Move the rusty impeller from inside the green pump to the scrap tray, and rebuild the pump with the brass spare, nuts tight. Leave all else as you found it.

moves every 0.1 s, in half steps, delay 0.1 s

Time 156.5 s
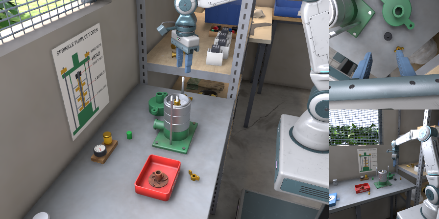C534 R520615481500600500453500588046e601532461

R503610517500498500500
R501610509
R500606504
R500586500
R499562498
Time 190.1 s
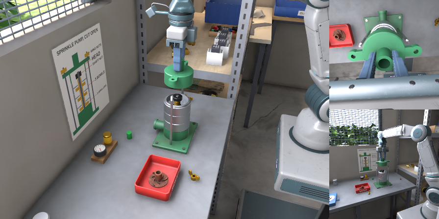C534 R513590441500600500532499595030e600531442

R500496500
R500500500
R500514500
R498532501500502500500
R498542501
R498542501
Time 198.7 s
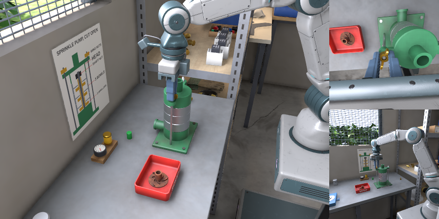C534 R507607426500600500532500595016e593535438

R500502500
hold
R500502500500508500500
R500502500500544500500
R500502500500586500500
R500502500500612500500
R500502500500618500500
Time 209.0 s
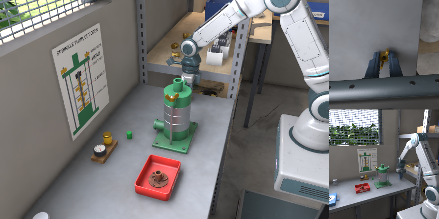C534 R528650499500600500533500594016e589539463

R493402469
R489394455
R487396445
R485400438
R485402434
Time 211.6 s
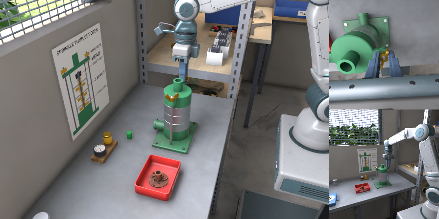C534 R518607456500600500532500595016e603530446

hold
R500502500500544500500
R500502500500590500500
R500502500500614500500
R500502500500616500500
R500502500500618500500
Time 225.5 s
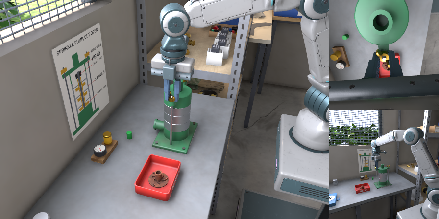C534 R508608426500600500595500469036e594535431

R503452501500502500509
R515422502
R533404501500500500514
R561406500
R583422498
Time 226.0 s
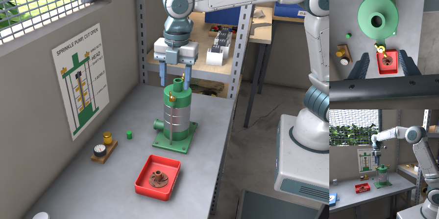C534 R512592426500600500594500467059e602531433

R602444498
R605464498
R589490499
R562508497
R529512498
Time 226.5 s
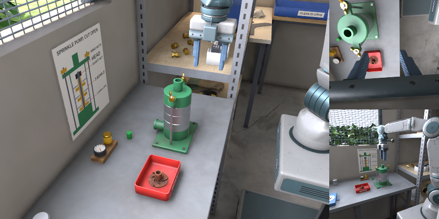C534 R535582425499600500594501467059e623525440

R510506501
hold
hold
hold
hold
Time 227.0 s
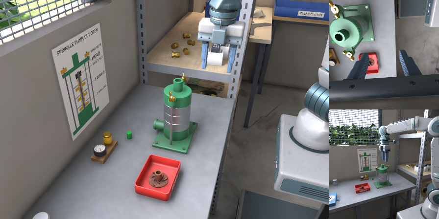C534 R538583425500600500595500467059e624525440

hold
hold
hold
hold
hold
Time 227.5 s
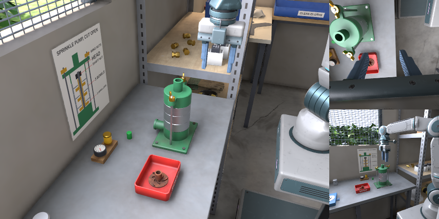C534 R538583425500600500595500467059e624525440

done
